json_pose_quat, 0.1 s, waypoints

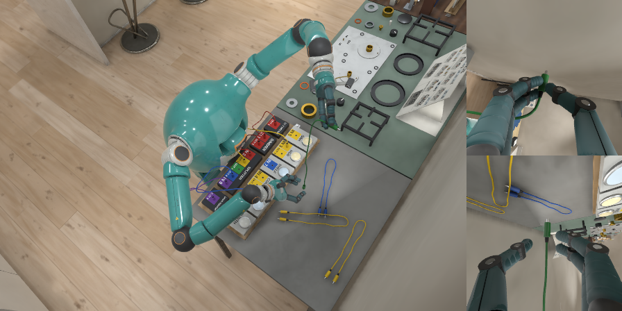R 499 -27 152, 42 72 -55, -87 49 -2, 36, tips 0 -27 145, 12 26 147, -12 26 146. L 562 6 636, 63 -75 -17, 12 -12 98, 3, tips 0 9 145, 12 -10 146, -12 -12 146. Base. Camera 778 -516 1475, -39 30 -87, 77 62 -13
{"right": {"position": [0.499, -0.027, 0.152], "rotation": [0.412, -0.447, 0.760, 0.231], "gripper": 0.036, "thumb": [0.000, -0.027, 0.145], "index": [0.012, 0.026, 0.147], "middle": [-0.012, 0.026, 0.146]}, "left": {"position": [0.562, 0.006, 0.636], "rotation": [0.605, 0.718, 0.267, 0.217], "gripper": 0.003, "thumb": [0.000, 0.009, 0.145], "index": [0.012, -0.010, 0.146], "middle": [-0.012, -0.012, 0.146]}, "base": [0.000, 0.000, 0.000]}

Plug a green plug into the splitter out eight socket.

{"right": {"position": [0.498, -0.034, 0.142], "thumb": [0.000, -0.028, 0.145]}, "left": {"position": [0.562, 0.006, 0.637], "rotation": [0.603, 0.719, 0.268, 0.216], "gripper": 0.000, "thumb": [0.000, -0.005, 0.138], "index": [0.012, 0.003, 0.141], "middle": [-0.012, 0.001, 0.140]}}
